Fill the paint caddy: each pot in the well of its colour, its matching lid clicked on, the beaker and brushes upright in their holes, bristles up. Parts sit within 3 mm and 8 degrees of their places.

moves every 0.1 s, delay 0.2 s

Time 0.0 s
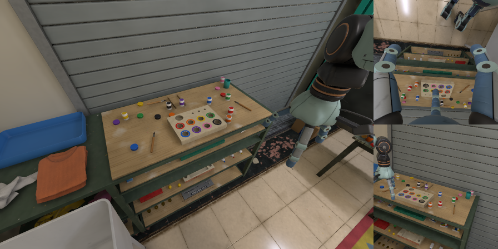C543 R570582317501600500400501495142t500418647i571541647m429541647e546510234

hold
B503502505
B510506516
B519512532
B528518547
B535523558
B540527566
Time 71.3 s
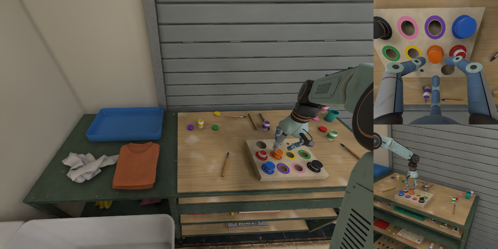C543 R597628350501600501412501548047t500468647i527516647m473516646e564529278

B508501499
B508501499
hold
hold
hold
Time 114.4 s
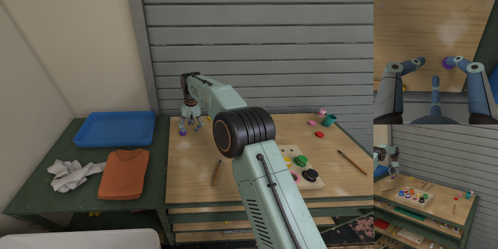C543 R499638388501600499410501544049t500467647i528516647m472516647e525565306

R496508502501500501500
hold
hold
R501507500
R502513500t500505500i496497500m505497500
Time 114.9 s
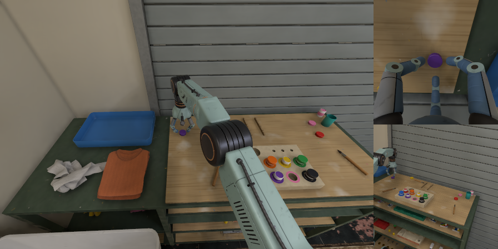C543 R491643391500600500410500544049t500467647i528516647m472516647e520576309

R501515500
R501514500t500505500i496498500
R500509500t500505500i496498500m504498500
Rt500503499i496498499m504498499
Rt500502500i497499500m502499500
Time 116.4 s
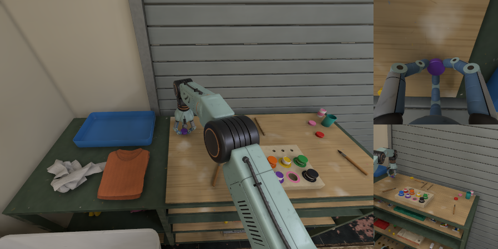C543 R495645388500600500410500543031t500477646i521513645m480512645e523567307

R545491468499495500500
R545491468499494500500i486490493m514492493
R544491468499494500500t500510496i487491494m513492494
R544491468499495500500m512493494
R544491469499495500500t500509497i488492495m512493495
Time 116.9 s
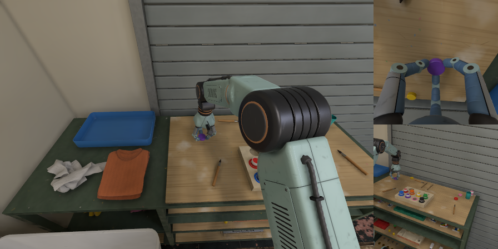C543 R518639372500600500406500534032t500477646i521513646m480512646e536542294

R543491469499495500500
R544491468499496500500
R545491468499496499500i489493495m511494495
R545492469499495499500t500508497m510495496
R544494470500495499500i490494496m509495496
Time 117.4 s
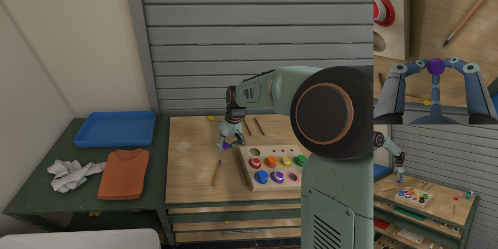C543 R542634354499600500403499525032t500476646i522512646m480512646e546528279

R544496468500496499500i491494496
R544498468500496499500m508495496
R544499469500496499500m508495497
R544499470500496499500
R541499471499496499500
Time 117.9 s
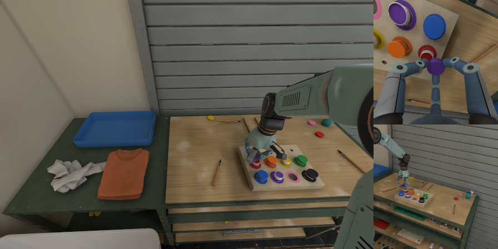C543 R566632337499600500401499516032t500476646i522512646m480512646e552520266

R536501474499497499500
R524507483500498499500
R511512492
R504509498
hold
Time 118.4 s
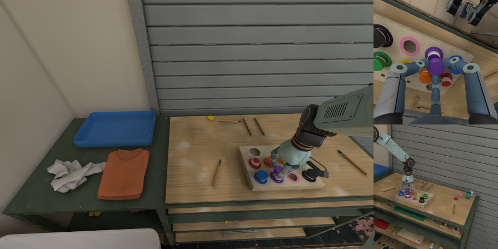C543 R586632323500600500401500510033t500476646i522512646m479512646e556517260

hold
hold
R499500500501500499500
R499502500502500499500
R500504500t500507497
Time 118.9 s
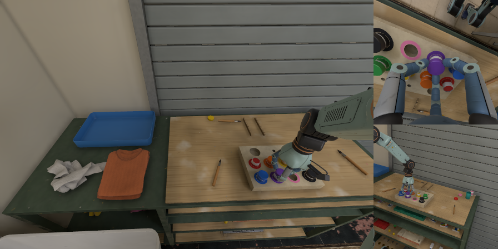C543 R587635322500600500400500510033t500476646i522512646m479512646e557518261

R500506501t500510496i488492495m512493495
R500509500t500519491i477486487m522487487
R500511500t500528484i467480476m533481476
R500514500i467480476
R500517500t500530483i465479474m534480475
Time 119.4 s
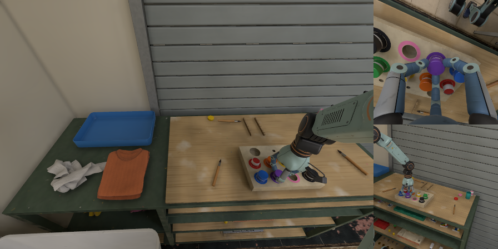C543 R587638322501600502400501510031t500477646i521512645m480511645e557518262

R500516499t500531482i463478472m536479472
R500513499t500534479i459476467m539477467
R500505499t500536476i458476464m541477464
R500497500t500534478i460476467m539477467
R500494500t500530483i464479474m535480474
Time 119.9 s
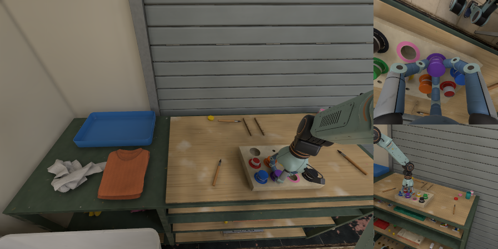C543 R588639323501600502400501510029t500477645i521512644m481511644e558519264

R499492499t500526486i468480478m532482478
R499493499t500524488i471481481m529484481
R500497500t500522490i473482484m527486484
Rt500520491i475483485m525487485
Rt500519492i476485487m523488487
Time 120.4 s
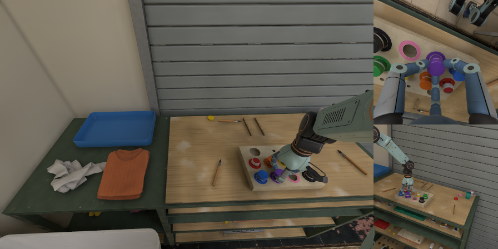C543 R587636322501600502400501510030t500477645i521513645m481510645e556518261

R500501500t500514494i482489491m517491491
R500504500t500505498i493496498m506497498
R500507500t500499500i500501500m499500500
R500505500t500497500i502502500m498501500
Rt500496500i504502500m496502500
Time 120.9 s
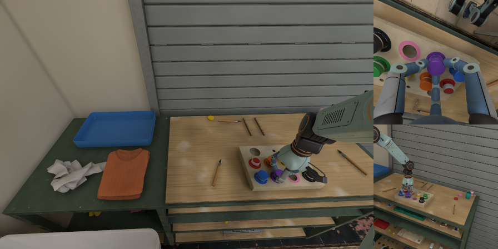C543 R587637322501600502400501510032t500476646i522513646m480511645e557518262

R500499500
R500498500i502501500
R499491501t500498500m498502500
R497485505501500501500t500498500i501501500m497502501
R491483517502500501500t500497500
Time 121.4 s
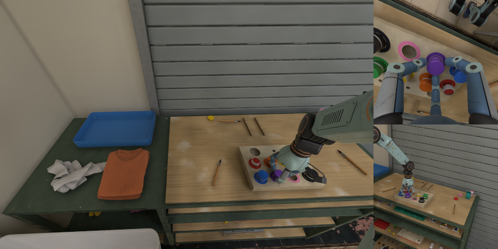C543 R587637322501600502400501510041t500472646i526515646m476513645e557518262

R484486530504500502500t500499501i500500501m499501501
R478493540505501502500t500505499i493496498m506496498
R474498546505501502500t500502500i499499500m501499500
R473501548506501503500t500508498i490494497m510494497
R474503548506501503500t500499501i502501501m498501501
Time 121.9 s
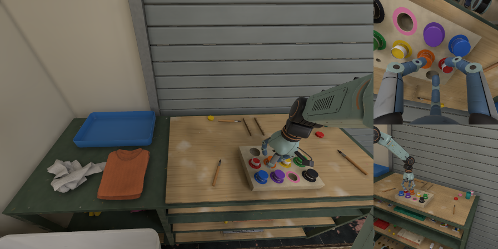C543 R579631337499600508401498511039t500472646i523514646m476514646e555519263

R474504547506501503500t500498501
R473505548507501503500m495503502
R474505548507501503500
R473505548506501503500
R474505548506501503500
